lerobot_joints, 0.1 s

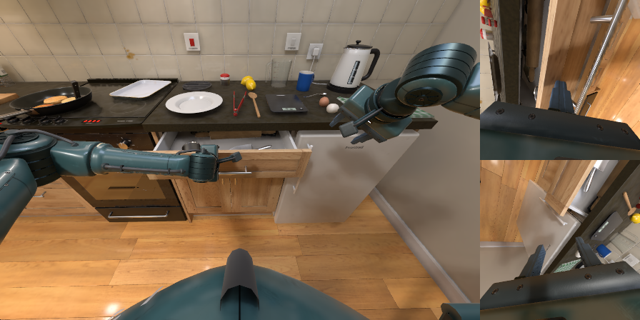R joints 107 67 -88 124 70 -84 -75, 482 -280 251, 63 -8 -78, 59 70 40, 60. L joints 86 31 -106 110 26 -74 7, 555 93 81, 79 1 -61, -61 -1 -79, 0. Torso joints 296. Base. Head 0 41. Camera 113 0 472, 75 0 -66, 0 -100 0
{"right_j1.pos": 107.0, "right_j2.pos": 66.7, "right_j3.pos": -88.5, "right_j4.pos": 124.3, "right_j5.pos": 69.8, "right_j6.pos": -83.8, "right_j7.pos": -75.0, "right_grip.pos": 55, "left_j1.pos": 86.4, "left_j2.pos": 31.1, "left_j3.pos": -105.6, "left_j4.pos": 110.2, "left_j5.pos": 26.1, "left_j6.pos": -74.1, "left_j7.pos": 7.4, "left_grip.pos": 0, "t1.pos": 296.3, "forward.pos": 0.0, "left.pos": 0.0, "turn_left.pos": 0.0, "pan.pos": -0.1, "tilt.pos": 41.3}

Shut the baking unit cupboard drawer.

{"right_j1.pos": 106.9, "right_j2.pos": 66.7, "right_j3.pos": -88.5, "right_j4.pos": 124.2, "right_j5.pos": 69.7, "right_j6.pos": -83.7, "right_j7.pos": -75.0, "right_grip.pos": 55, "left_j1.pos": 86.1, "left_j2.pos": 30.5, "left_j3.pos": -106.2, "left_j4.pos": 108.0, "left_j5.pos": 24.2, "left_j6.pos": -72.6, "left_j7.pos": 7.8, "left_grip.pos": 0, "t1.pos": 296.5, "forward.pos": 0.1, "left.pos": 0.0, "turn_left.pos": 0.0, "pan.pos": 0.0, "tilt.pos": 41.2}
